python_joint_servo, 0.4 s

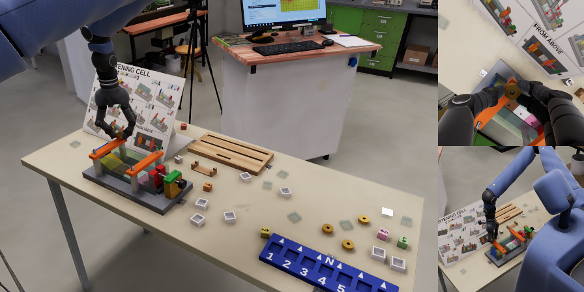R joints 113 22 -127 120 -58 5 -123, 629 -73 135, 1 -3 -100, 58 -81 3, 19, tips 0 -22 176, 15 20 177, -15 21 177. Torso joints 786. Base. Camera -103 -865 727, 75 40 -53, 48 -88 2
arm.servo_j([1.976, 0.379, -2.215, 2.096, -1.004, 0.086, -2.140])
arm.gripper.move(0.019)
arm.move_thumb(0.000, -0.022, 0.176)
arm.move_index(0.015, 0.020, 0.177)
arm.move_middle(-0.015, 0.021, 0.177)
torso.move(0.786)
base.move(0.000, 0.000, 0.000)

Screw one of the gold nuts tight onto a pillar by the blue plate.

arm.servo_j([1.928, 0.409, -2.148, 2.074, -1.074, 0.100, -1.383])
arm.gripper.move(0.004)
arm.move_thumb(0.000, -0.008, 0.171)
arm.move_index(0.015, 0.012, 0.174)
arm.move_middle(-0.015, 0.013, 0.175)
